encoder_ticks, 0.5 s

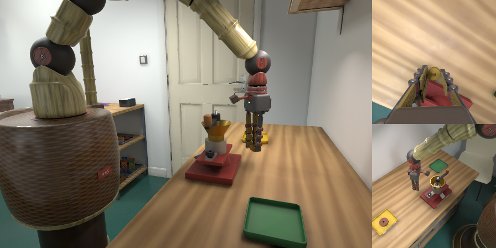R joints -25 35 30 71 0 43 -11, 641 288 80, 1 0 -100, 59 -81 0, 30. Torso joints 263. Base. Camera 755 -520 346, -42 88 -23, 91 42 -3
1762,2447,2393,2855,2047,2534,1924,30,263,0,0,2048

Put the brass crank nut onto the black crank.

1771,2324,2380,2932,2051,2598,1231,20,263,0,0,2048
